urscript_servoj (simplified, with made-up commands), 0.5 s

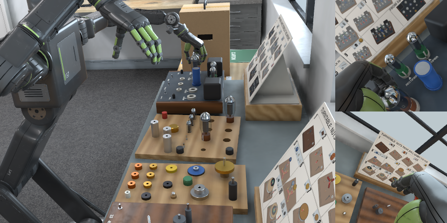R joints 129 65 -84 106 -93 104 -128, 420 -339 453, 0 0 -100, 97 -26 0, 96, tips 15 -12 123, 21 106 124, 4 106 125, -13 107 122, -28 104 102. L joints 89 84 -96 83 101 -47 -16, 482 525 150, 1 -1 -100, -98 17 -1, 33, tips 15 -21 124, 23 -70 125, 6 -68 125, -10 -43 56, -22 -42 51. Torso joints 441. Base. Camera 650 -1253 735, -16 89 -42, 99 14 -7
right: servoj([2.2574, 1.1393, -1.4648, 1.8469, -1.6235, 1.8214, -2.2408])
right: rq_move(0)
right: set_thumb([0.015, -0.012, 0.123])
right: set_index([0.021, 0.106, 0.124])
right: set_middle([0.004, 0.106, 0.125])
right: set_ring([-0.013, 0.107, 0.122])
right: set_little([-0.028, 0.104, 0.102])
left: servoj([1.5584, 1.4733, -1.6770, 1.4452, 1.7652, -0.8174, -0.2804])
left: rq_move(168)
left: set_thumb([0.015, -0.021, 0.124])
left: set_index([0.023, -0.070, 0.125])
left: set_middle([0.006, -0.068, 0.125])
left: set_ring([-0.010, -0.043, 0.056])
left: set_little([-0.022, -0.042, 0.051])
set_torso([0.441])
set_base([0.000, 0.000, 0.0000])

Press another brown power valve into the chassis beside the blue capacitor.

right: servoj([2.2582, 1.1377, -1.4645, 1.8454, -1.6231, 1.8225, -2.2408])
left: servoj([1.5517, 1.4748, -1.6767, 1.4465, 1.7631, -0.8234, -0.2797])
left: rq_move(207)
left: set_thumb([0.019, -0.056, 0.112])
left: set_index([0.021, -0.051, 0.120])
left: set_middle([0.005, -0.053, 0.119])
left: set_ring([-0.011, -0.043, 0.055])
left: set_little([-0.021, -0.042, 0.051])
set_base([0.000, 0.000, 0.0002])
